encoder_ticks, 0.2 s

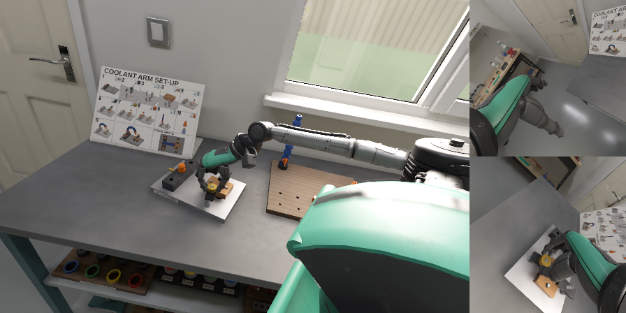R joints 96 106 -96 112 104 -46 -30, 423 -441 80, 1 -1 -100, 88 47 1, 22, tips 15 27 125, 24 63 126, 6 64 126, -10 40 66, -22 39 59. L joints 122 -4 -49 55 51 -112 45, 556 -38 488, 0 0 -100, -100 0 0, 96, tips 15 12 123, 21 -106 124, 4 -106 125, -13 -107 122, -28 -104 102. Torso joints 199. Base. Head -53 26. Camera 136 -74 487, 45 -72 -53, -79 -60 14
3143,3250,953,3325,3233,1528,1708,22,15,27,125,24,63,126,6,64,126,-10,40,66,-22,39,59,3436,2006,1488,2670,2626,776,2558,96,15,12,123,21,-106,124,4,-106,125,-13,-107,122,-28,-104,102,199,0,0,2048,1441,2348

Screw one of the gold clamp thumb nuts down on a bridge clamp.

3119,3268,969,3366,3140,1560,1862,5,18,53,116,22,52,122,5,53,121,-10,40,63,-21,40,57,3436,2007,1489,2672,2626,775,2559,96,15,12,123,21,-106,124,4,-106,125,-13,-107,122,-28,-104,102,199,0,0,2048,1441,2347
